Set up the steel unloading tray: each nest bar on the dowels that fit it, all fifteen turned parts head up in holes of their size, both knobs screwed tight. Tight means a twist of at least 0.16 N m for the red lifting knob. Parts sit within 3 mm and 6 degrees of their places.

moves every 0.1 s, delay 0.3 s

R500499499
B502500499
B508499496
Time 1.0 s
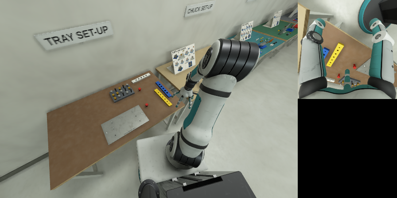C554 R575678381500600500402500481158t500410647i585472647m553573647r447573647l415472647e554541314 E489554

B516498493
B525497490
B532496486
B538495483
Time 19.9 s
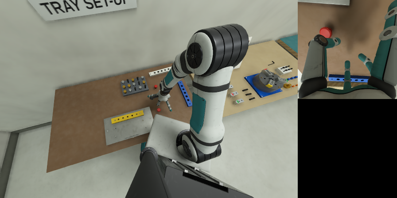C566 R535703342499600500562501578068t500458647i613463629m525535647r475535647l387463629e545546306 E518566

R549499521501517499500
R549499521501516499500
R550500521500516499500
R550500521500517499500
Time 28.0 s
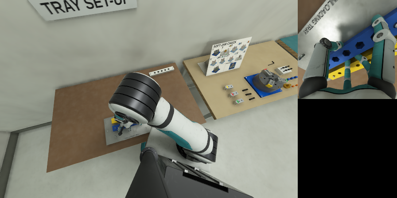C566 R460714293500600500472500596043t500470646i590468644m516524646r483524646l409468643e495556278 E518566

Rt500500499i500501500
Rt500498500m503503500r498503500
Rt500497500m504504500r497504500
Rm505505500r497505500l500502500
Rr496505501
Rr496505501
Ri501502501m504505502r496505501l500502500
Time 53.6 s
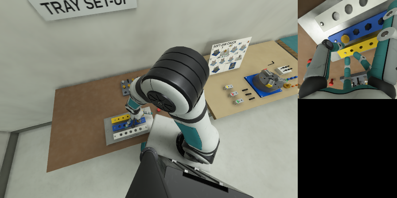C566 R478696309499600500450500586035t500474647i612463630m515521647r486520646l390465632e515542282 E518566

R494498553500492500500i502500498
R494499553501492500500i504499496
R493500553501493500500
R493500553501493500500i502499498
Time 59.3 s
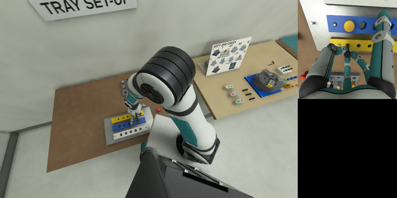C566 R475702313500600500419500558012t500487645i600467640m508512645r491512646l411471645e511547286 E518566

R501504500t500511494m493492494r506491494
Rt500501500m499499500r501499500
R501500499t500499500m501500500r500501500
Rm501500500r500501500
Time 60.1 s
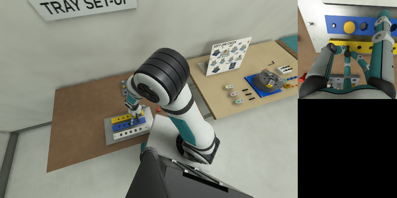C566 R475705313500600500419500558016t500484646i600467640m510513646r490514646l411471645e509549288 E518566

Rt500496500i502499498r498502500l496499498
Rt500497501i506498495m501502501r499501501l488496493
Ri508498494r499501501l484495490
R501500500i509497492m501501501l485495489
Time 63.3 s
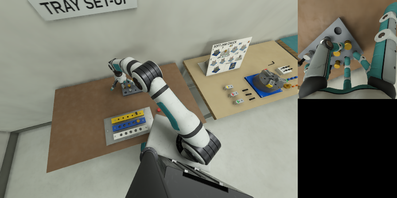C566 R442699380500600500473500596035t500474647i609465633m515521647r485521646l387463629e501584314 E518566

R500508498
R500517498
R500521498
R500519498t500502500m499498500r500499500
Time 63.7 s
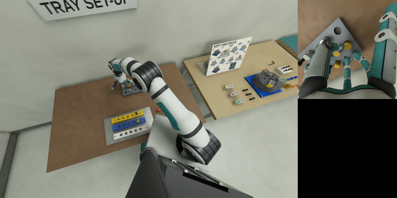C566 R442701380500600500473500596035t500474647i609465633m515521647r485521646l387463629e500585315 E518566

R500510498t500505500m497496500r502497500
R501503498t500505500m497496500
R501500499t500505500m497495500r503496500
Rr503496500
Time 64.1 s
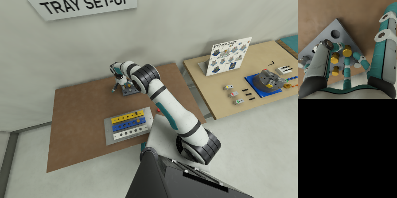C566 R442709380500600499473501596033t500476647i609465633m514520647r485520646l387463629e499590316 E518566

R501500499t500503498m498497498r501498499l501500501
Rt500511493i501499499m494492494r505493495l505501504
Rt500518489i498500502m490487490r509488491l506502505
R501497498i495501504l506502505
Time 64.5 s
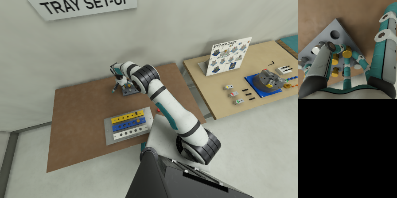C566 R442709380500600500473500596024t500480647i609465633m512516647r488517647l387463629e499591316 E518566

R501487498t500520488i494502505m489485489r511486490l506502505
R502476496t500521487i494502505m488484489r511485490l506502505
R507474479500496500500l506502504
R514480460500490500500t500520487i497501502l506502504
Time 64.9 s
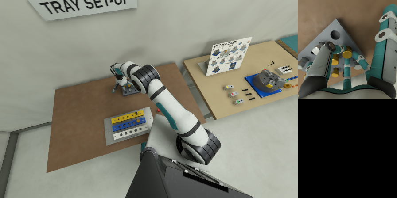C566 R442708379500600500473500596021t500482645i605466636m511515646r488516645l394466635e499589315 E518566

R517487449500487500500l506502504
R518492447500487500500t500519488i499501501l507502504
R518496447500486500500i497501502m489484489r512486490l507502504
R518497447499486499500
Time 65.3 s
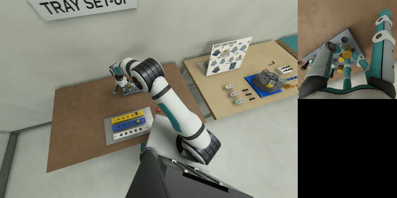C566 R446700369500600500464500593021t500483645i601467639m511515646r488516645l400468639e501577311 E518566

R518498446499486499500i499500501l505502502
R518498446500486500500i499500500
R519498447500487500500
R519499447499487500500
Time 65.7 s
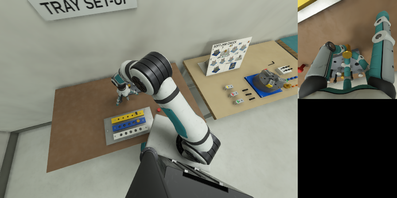C566 R453699346500600500446500584021t500483645i598468641m511515646r488516645l407470644e504562300 E518566

R518499447499486500500i496501502
R518499447499486500500
R518500447500487500500i495502503
R518501448500487500500
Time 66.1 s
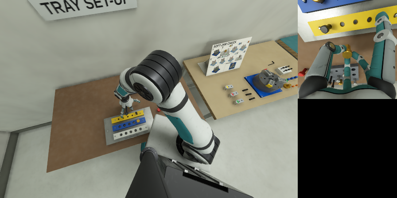C566 R461699323500600500429500571021t500483645i597468641m511515646r488516645l411471645e506552290 E518566

R515504457499489499500
R512507468499492499500m486486489
R507505483499496500500
R503501494i499500500m484487489
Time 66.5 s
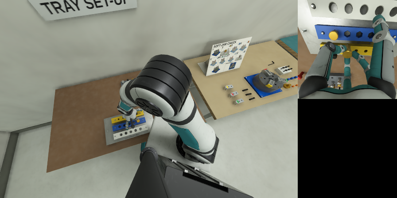C566 R468700299500600500416500554021t500483645i592470644m513514646r488516645l411471645e508545278 E518566

hold
hold
R501499500500499500500t500518489i499501500m485487489r513486489
R501501500500498500500
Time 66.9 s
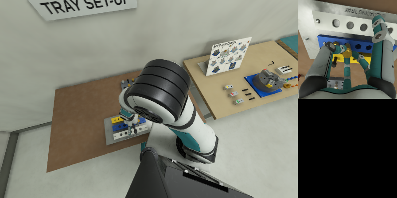C566 R470702294500600500414500551021t500483645i591470645m512514646r488516645l411471645e507545276 E518566

R501502500500498500500
R501503500
R501504500m484488489r514487489
R501504500
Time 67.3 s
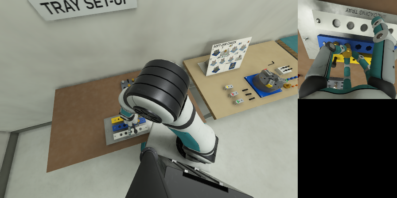C566 R470702294500600500413500549021t500483645i589471645m512514646r487516646l411471645e507546277 E518566

R501504500
R501504500
R501504500
R501504500
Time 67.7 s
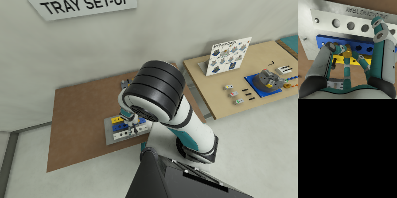C566 R470704294500600500413500549021t500483645i589471645m512515646r487516646l411471645e505547277 E518566

R501504500t500517490m484488489r515487489
R501503500
R501503500t500510495m491493495r509492495
R501502500t500501500m499499500r501499500
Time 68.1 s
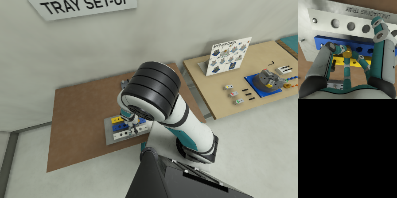C566 R470707294500600500413500549021t500483645i589471645m512515646r487516646l411471645e503549278 E518566

R501501500t500500499m500501500r499500500
Rt500500499r500501499
Rt500500499m500501499r500501499
Rt500499500r500501500
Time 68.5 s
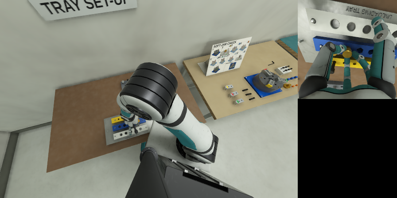C566 R470708294500600500413500549023t500482646i589471645m513515647r487516646l411471645e502550279 E518566

Rt500496500i502499499m502503500r498503500l498499499
Rm502504500
Rm501502500r499501500
Rt500498500i511497494m500502500l490497494
Rt500498501i513496492r500500501l485495491
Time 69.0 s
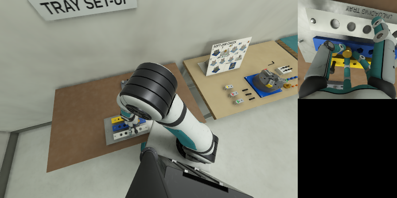C566 R470708294500600500413500549030t500478645i590471644m515518646r485519646l410471644e502550279 E518566

R501500499t500498501i513496492r500501501
Ri511496492l491497494
R501500500i508497493l492498494
Ri507497494m501501501l493498494
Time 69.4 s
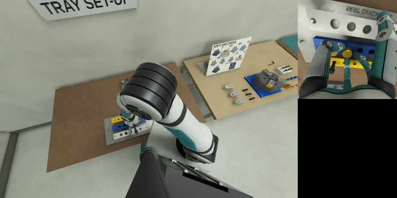C566 R470708294500600500413500549033t500476646i602467637m515520646r485520646l397466637e502550279 E518566

hold
Rt500499500
R501492501
R502478503
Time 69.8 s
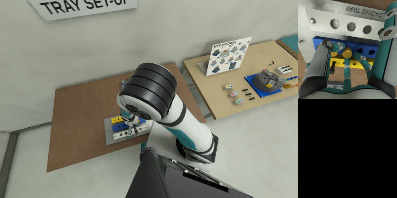C566 R470708294500600500413500549034t500475646i612463629m515520647r485520647l389464630e502550279 E518566

R505470512500503500500
R509472529500507500500
R512479544500510500500
R514487551500511500500
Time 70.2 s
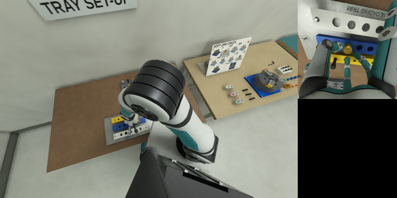C566 R471702295500600500413500549035t500474646i613463629m515521647r485520647l388464629e506547278 E518566

R515493552500511500500
R515496552501511500500
R515498552501511500500
R515499551501511499500
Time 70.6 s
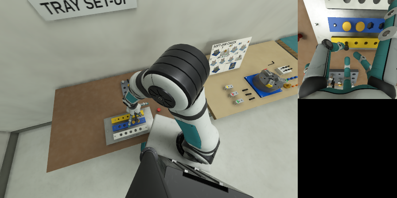C566 R475695314500600499421500562035t500474646i613463629m515521647r485520647l388464629e515543283 E518566

R515500551501511499500
R514499552501511500500
R515499552500511500500
R515500551500511500500
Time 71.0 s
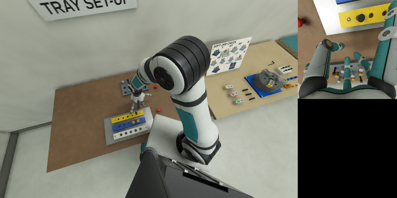C566 R482694337500600500433500574035t500474646i613463629m515521647r485520647l388464629e519546293 E518566

R515500551501511500500
R514501551501511500500
R513503547501510500500
R511506538501508499500
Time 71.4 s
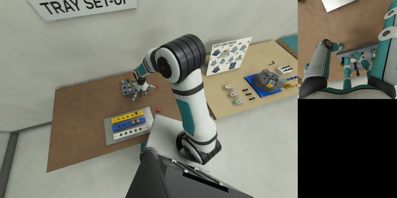C566 R489694363500600499448501585035t500474646i613463629m515521647r485520647l388464629e523553307 E518566

R508506525501505499500
R504503510501502500500
R501500501
hold
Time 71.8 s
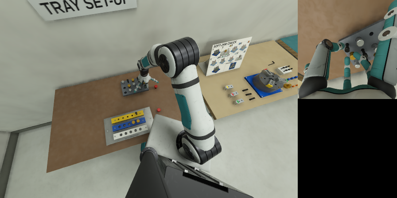C566 R493697379500600499458501591035t500474646i613463629m515521647r485520647l388464629e524560314 E518566

hold
hold
hold
R501499498
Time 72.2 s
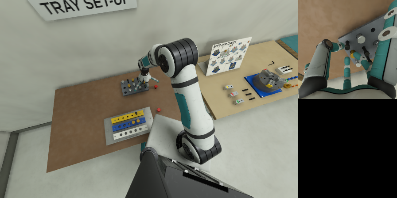C566 R493697380500600500459500591035t500474646i613463629m515521647r485520647l388464629e525562316 E518566

hold
R500498498
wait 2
R501513498m499498500r501499500
R501525498t500504501m497496500r503496500
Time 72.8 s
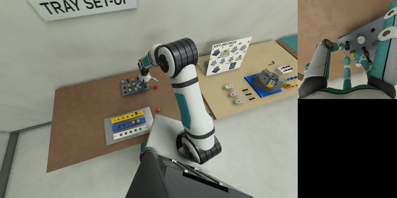C566 R493697380500600500459500591035t500474646i613463629m515521647r485520647l388464629e525562315 E518566

R501519499t500508501m495493500r505493500
R500506499t500510500m496495500r506492500
R501500499t500506499m496495499r504496499
R501500498t500503499r502498499
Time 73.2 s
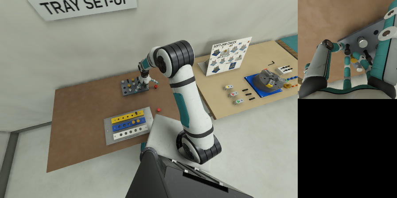C566 R493704380500600499459501591030t500476647i613463629m514518647r486518647l388464629e524565318 E518566

R501500499t500507496i499501501m495494496r504495496l501500501
Rt500514492i496502504m492490493r507490493l504501504
Rt500517490i494502505m491487491r509487491l506502505
R500496499i494502505l506502505
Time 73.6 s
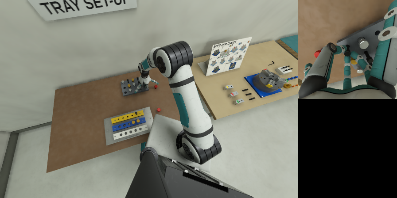C566 R493705380500600500459500591015t500485646i612463629m509513646r491513646l388464629e523566318 E518566

R500486498i494502505l506502505
R499477494500499500500i494502505r509488492l506502505
R493476479500495500500i494502505l506502504
R486482461500492500500t500517489i494502504m491486490r509487491l506502504
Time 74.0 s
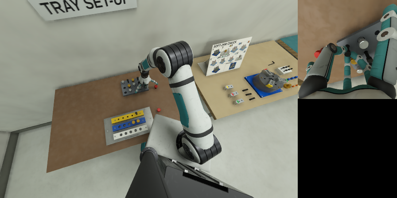C566 R493704380500600500459500591012t500486645i607466635m509512646r492512645l394466634e523566318 E518566

R482488451500489500500t500519488i497501502m489485489r510485490l507502504
R481493449500488500500t500521486m488483488r511484488l507502504
R481497449500488500500i497501502m488483487r512484487l507502504
R481498449500488500500r512484488l506502503
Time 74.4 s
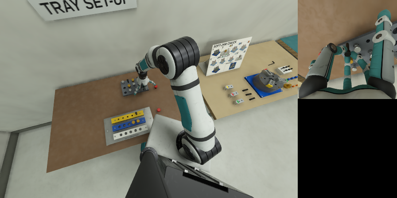C566 R488695366500600500449500586012t500486645i599468641m509512645r492511645l402468640e522555308 E518566

R481498449499488500500m488484488l505502502
R481499448499488500500
R482499448500488501500
R482499449500488501500t500520487m489484488r511485489
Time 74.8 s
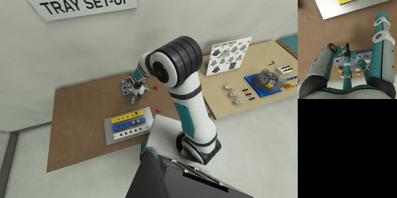C566 R479695344500600500434500575012t500486645i597469642m509512646r492511645l410471644e518549298 E518566

R482500449499488500500
R481502451499489500500
R485505460499491500500
R490507471499494500500
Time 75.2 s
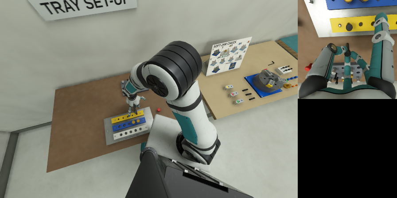C566 R471695322500600501422500562012t500486645i596469642m509512646r492511645l411471645e513546287 E518566

R495505485499497501500
R499501495
hold
R501499500500500500500t500519488m489485489
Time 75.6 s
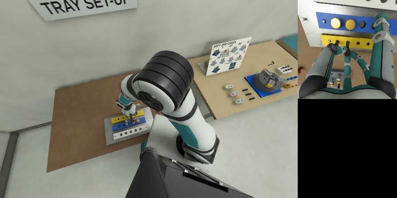C566 R466697310501600500416500554012t500486645i596469642m509512646r492511645l411471645e509546283 E518566

R501499500
hold
hold
Rr510486489
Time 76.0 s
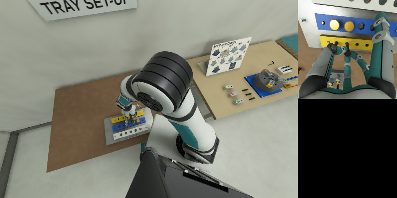C566 R465697309500600500416500554012t500486645i596469642m509512646r492511645l411471645e509546282 E518566

R501499500
R501499501
Rm490485489
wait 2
R501500500
R502501501
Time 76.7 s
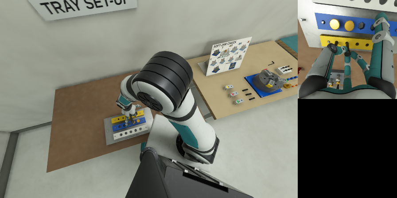C566 R466697310500600500416500554012t500486645i596469642m509512646r492511645l411471645e509546282 E518566

R502503501
R501504500
R501504500
R501504500
R501504500
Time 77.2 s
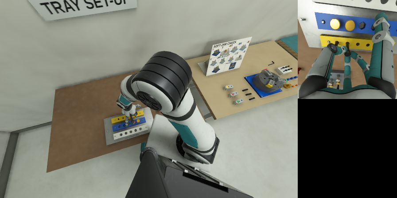C566 R466698310500600500416500554012t500486645i596469642m509512646r492511645l411471645e508547283 E518566

R501504499
R501504499
R501504499
R501504500
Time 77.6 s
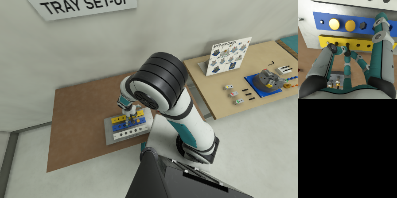C566 R466701310500600500416500554012t500486645i596469642m509511646r492511645l411471645e507548284 E518566

R501504500
R501503500t500510494m494492495r505493495
R501502499t500499500m500499500r500499500
Rm500501500r500501500
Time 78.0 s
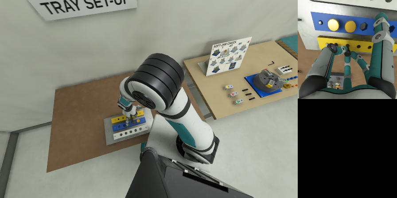C566 R466703310500600500416500554012t500486645i596469642m509511646r492511645l411471645e506550285 E518566

R501500499m501501500
Rt500500499r500501499
R501500500t500499500i501500499m501501500r499501500l498499499
Rt500496500m502503500r497504500
